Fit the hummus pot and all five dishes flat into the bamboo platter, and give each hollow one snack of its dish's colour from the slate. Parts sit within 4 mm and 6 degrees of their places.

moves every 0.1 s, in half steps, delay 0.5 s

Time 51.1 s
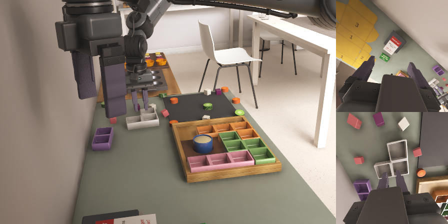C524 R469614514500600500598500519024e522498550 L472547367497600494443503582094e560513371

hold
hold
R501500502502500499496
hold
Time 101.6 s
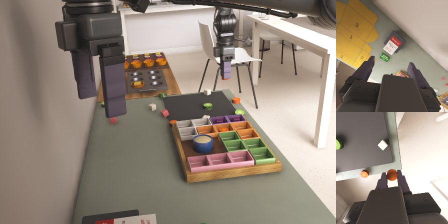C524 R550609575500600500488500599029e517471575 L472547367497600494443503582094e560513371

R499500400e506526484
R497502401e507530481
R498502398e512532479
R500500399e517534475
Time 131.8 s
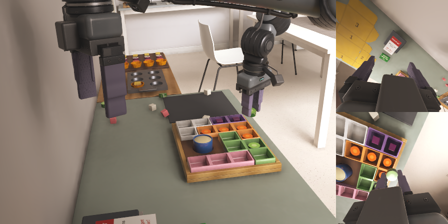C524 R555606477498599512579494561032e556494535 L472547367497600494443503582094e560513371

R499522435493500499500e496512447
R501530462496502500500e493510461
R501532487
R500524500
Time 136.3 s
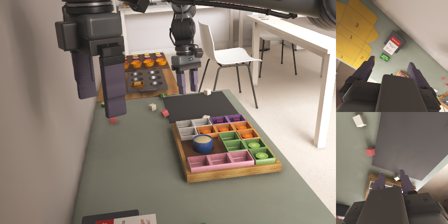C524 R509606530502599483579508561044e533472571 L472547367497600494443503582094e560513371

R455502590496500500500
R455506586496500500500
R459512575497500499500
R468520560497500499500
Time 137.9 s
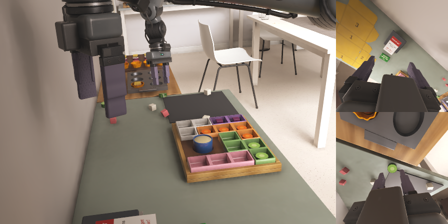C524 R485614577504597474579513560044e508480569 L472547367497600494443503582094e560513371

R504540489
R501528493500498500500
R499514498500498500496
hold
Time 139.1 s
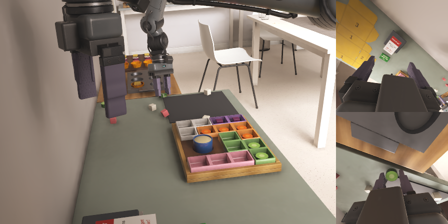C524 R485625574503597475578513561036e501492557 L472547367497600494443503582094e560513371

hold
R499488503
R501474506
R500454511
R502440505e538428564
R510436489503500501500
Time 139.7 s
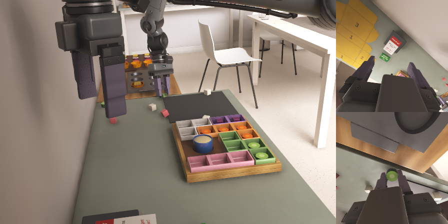C524 R485625574504597475578513561032e501492557 L472547367497600494443503582094e560513371

R521440464
R530458436503500501500
R536478420504500500500
R540492409504500500500
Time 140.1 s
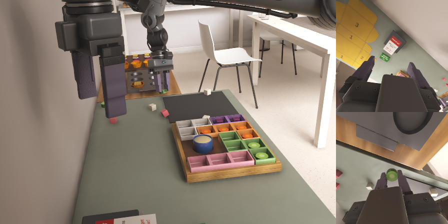C524 R486620575504597475578513561032e506485564 L472547367497600494443503582094e560513371

R542498409505500502500
R542500409505500502500e534504493
R542500409504500500500
R540500409504500500500
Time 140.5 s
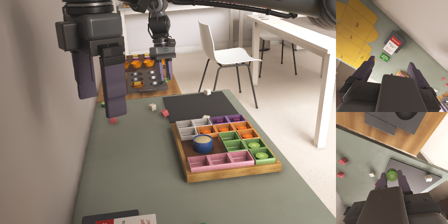C524 R490607569503597478578512562032e516470576 L472547367497600494443503582094e560513371

R544502408505500502500
R544502408505500502500
R542500409504500500500
R541500411504500500500e531528471
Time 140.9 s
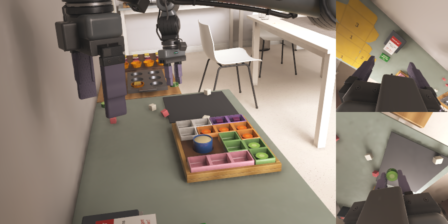C524 R500606546503598483578509562032e526469575 L472547367497600494443503582094e560513371

R541500411505500502500e531530466
R540500409505500502500e535532460
R542500409506500499500e533536457
R542500409507500501500e531538453
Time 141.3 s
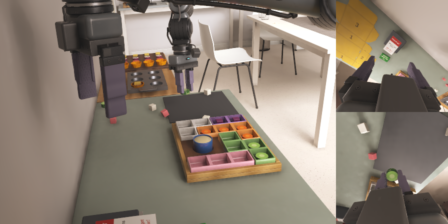C524 R509606528502599486578507562032e533473571 L472547367497600494443503582094e560513371

R543500410505500502500e527536448
R543500410504500500500e522538446
R539502412506500499500e518540442
R539504417507500501500e512540440
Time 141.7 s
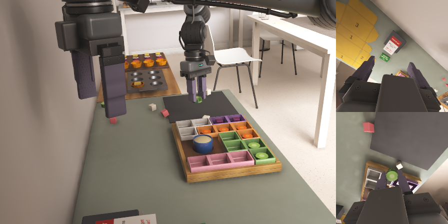C524 R518606508501600490578505563032e541479563 L472547367497600494443503582094e560513371

R536508424505500502500
R529516439504500500500
R522524451
R512530473
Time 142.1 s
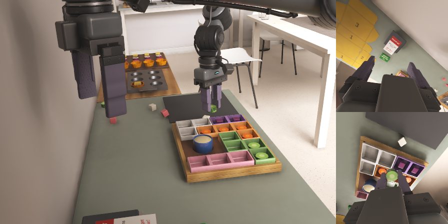C524 R527606488501600495578503563032e547488552 L472547367497600494443503582094e560513371

R505532491
R501522502
R500510500
hold
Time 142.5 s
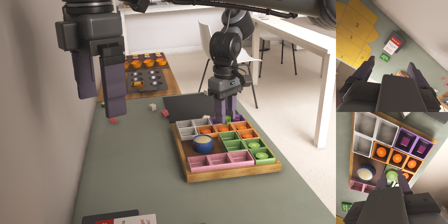C524 R535608471500600499578500563032e549496538 L472547367497600494443503582094e560513371

hold
hold
R500508500
R500514500
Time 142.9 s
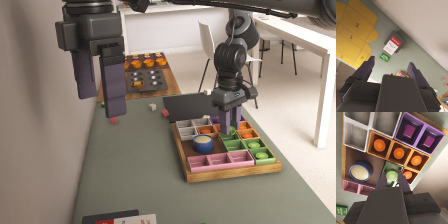C524 R537615467500600499578500563032e550499532 L472547367497600494443503582094e560513371

R500516500
R498514501500500500507
R500508500
hold
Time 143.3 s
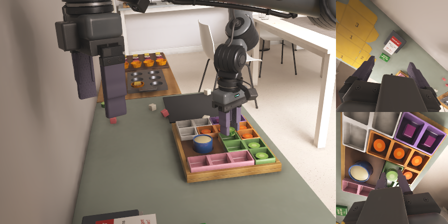C524 R537616467500600499578500563032e550500531 L472547367497600494443503582094e560513371

hold
hold
hold
hold
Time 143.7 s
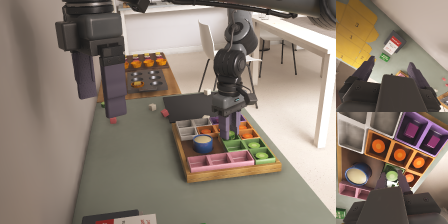C524 R537618468500600499578500563032e549500530 L472547367497600494443503582094e560513371

hold
R500486500e496498511
R496472502500500500505
R483458516500496500500
R467450530501490502500
R447460548501486502500
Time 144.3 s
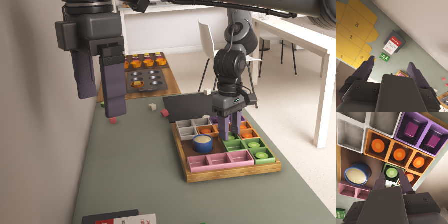C524 R537618467500600499578500563039e549500530 L472547367497600494443503582094e560513371

R434476558503482501500e469480558
R424490565503480501500e463482554
R420498567501480502500e467482548
R422500570501478502500e470480544
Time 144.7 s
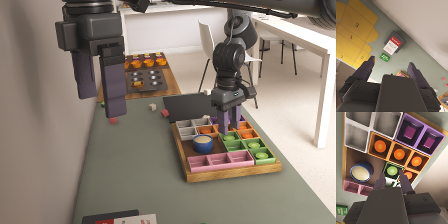C524 R536613469501600499577500564039e549499535 L472547367497600494443503582094e560513371

R422500570501478502500e469482538
R419500569501478502500
R420500571501478502500
R420500571501478502500
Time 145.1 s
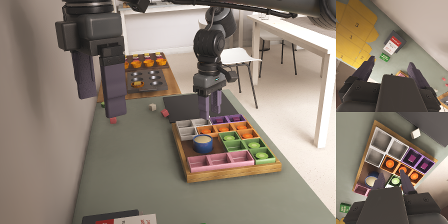C524 R522606481499600501568500573044e543494547 L472547367497600494443503582094e560513371

R420500571503478501500e455488527
R419500569502478504500e451488527
R419500569502480504500e452486524
R421500568501480502500
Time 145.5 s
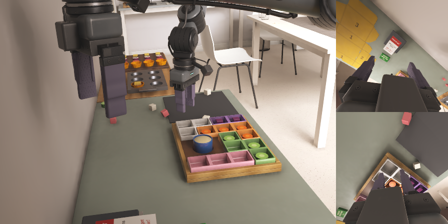C524 R502606498497600501553500585044e534489557 L472547367497600494443503582094e560513371

R419500569501478502500
R419500569501478502500
R421500568501478502500
R421500568501478502500
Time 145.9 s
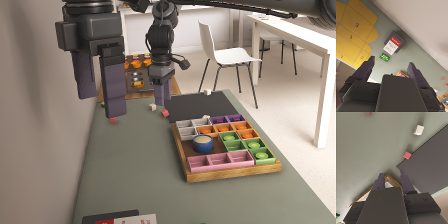C524 R484606514495600502538500593044e524486563 L472547367497600494443503582094e560513371

R421500568501478502500
R420498571501478502500
R421500568501480502500
R424502565501480502500
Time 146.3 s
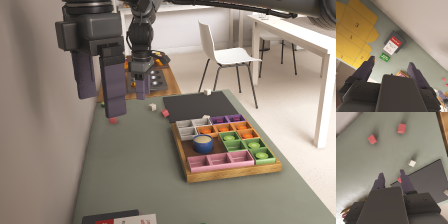C524 R466606530493600501522500598044e513484566 L472547367497600494443503582094e560513371

R429504561499480503500
R437508555499482503500
R446516546501486502500
R466528526501492502500
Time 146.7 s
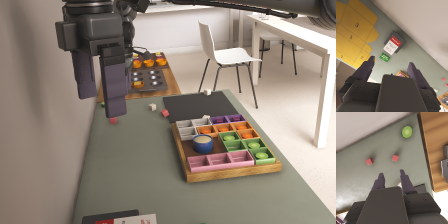C524 R448606545492600500505500600044e501483566 L472547367497600494443503582094e560513371

R483532512501496502500
R495524502
R496510502
R500504500
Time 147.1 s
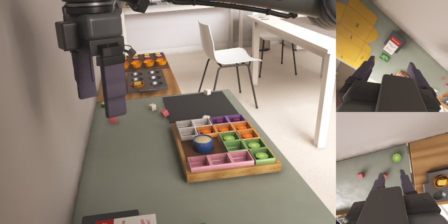C524 R434607557490600499492501600044e493484563 L472547367497600494443503582094e560513371

hold
hold
hold
R498512501
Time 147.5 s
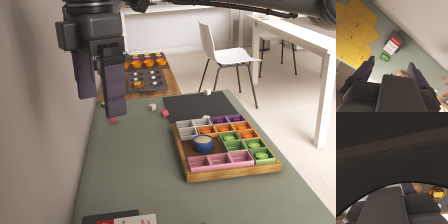C524 R429613560490599498487500599044e487488557 L472547367497600494443503582094e560513371

R496528502
R497542497
R497546497500500500497
R497534497500500500496
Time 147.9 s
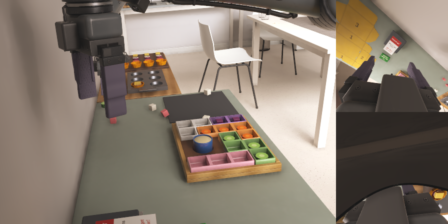C524 R429614560489599498487500599044e487488556 L472547367497600494443503582094e560513371

R497518499
R504514500
R510520493501502497497e474506461
R505516496e469506455
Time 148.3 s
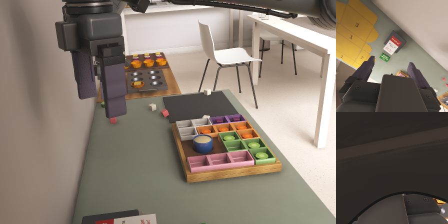C524 R429619561489599498487500599044e482492550 L472547367497600494443503582094e560513371

R491502504500500500497e476504462
R491494509e490500483
R498498505500498500497e498500496
hold
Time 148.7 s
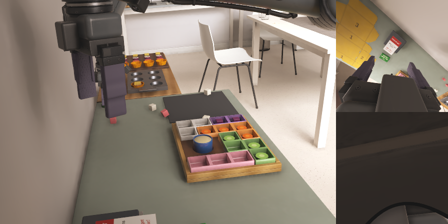C524 R428625560489599498487500599040e475495539 L472547367497600494443503582094e560513371

R502502499
hold
hold
R511500495502502499500e519492537
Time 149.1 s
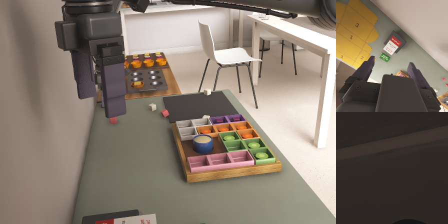C524 R428626560490599498488500599034e470496532 L472547367497600494443503582094e560513371

R505488498e535484568
R500478504500498500500
R497466503
R507452497
R516442493
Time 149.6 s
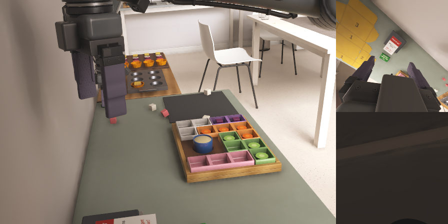C524 R428626560490599499488500599032e472496535 L472547367497600494443503582094e560513371

R528442479e551454574
R543448459
R560462444
R567476435
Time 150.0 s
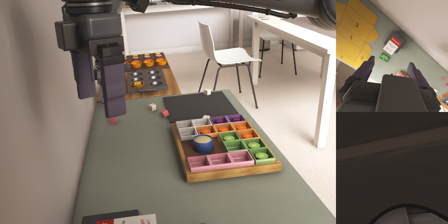C524 R429620560490599499487500599032e478492547 L472547367497600494443503582094e560513371

R572492426
R576500424
R577502423
R576500426
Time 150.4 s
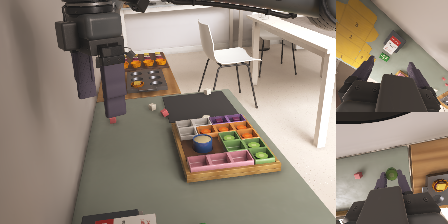C524 R438607553490599499487500599032e491479566 L472547367497600494443503582094e560513371

R576500426
R576502426
R575502427e529514491
R575500427e528516489
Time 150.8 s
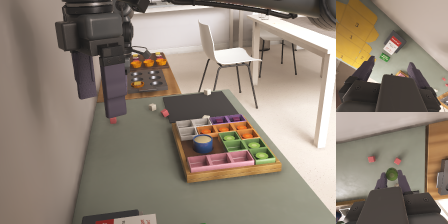C524 R455606536490599499487500599032e499478569 L472547367497600494443503582094e560513371

R575500427e531520486
R576500426
R576500426
R575500427
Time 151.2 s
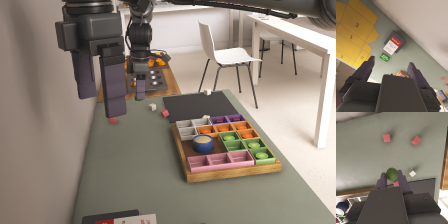C524 R470606522490599499487500599032e505480569 L472547367497600494443503582094e560513371

R575500427
R575500427498500501500
R575500427
R575502429e520536456
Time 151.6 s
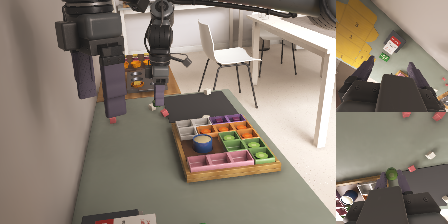C524 R487606506490599499487500599032e512484566 L472547367497600494443503582094e560513371

R575502427
R575500427
R576500426
R575500427
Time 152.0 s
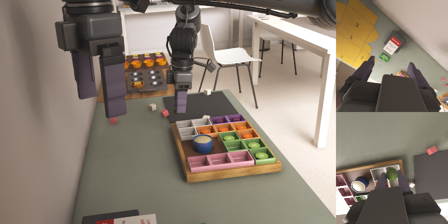C524 R504606489490599498487501599032e519491559 L472547367497600494443503582094e560513371

R570502431e521530436
R562508439e520526436
R552516446
R542522457
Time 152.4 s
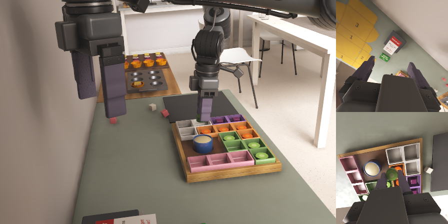C524 R521606473490599498487501599032e525499548 L472547367497600494443503582094e560513371

R521530478
R504532494
R498522501
R500510500
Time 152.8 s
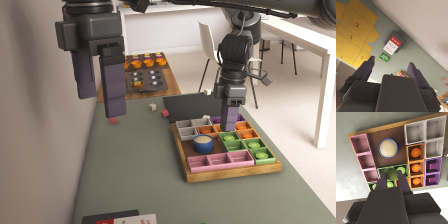C524 R537608457489599498487501599032e532507530 L472547367497600494443503582094e560513371

hold
R500500500
hold
hold
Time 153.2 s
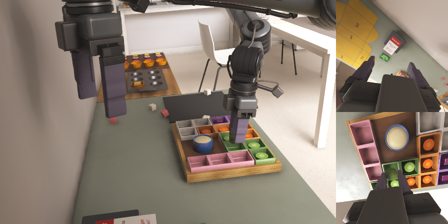C524 R539614454489599498487501599032e534508525 L472547367497600494443503582094e560513371

R500506500
R499512498
R499516498
R498514501500500500507
R498508501
hold
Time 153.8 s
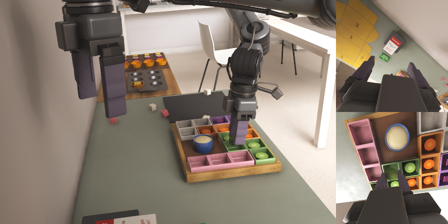C524 R539615454489599498487501599032e534508524 L472547367497600494443503582094e560513371

hold
hold
hold
hold
